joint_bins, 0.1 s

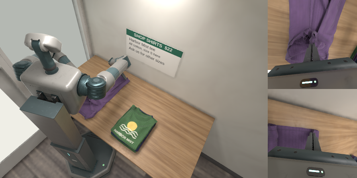R joints 74 9 -123 55 -107 74 -96, 696 -224 33, 7 -50 -86, -41 -80 43, 2. L joints 71 20 -121 126 -131 62 -63, 324 19 77, -6 -19 -98, 0 -98 19, 3. Torso joints 936. Base. Camera -431 -571 1319, 61 13 -78, 26 -97 4

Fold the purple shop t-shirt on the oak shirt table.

127 127 128 125 129 129 126 0 126 127 128 126 126 126 127 10 128 128 128 128
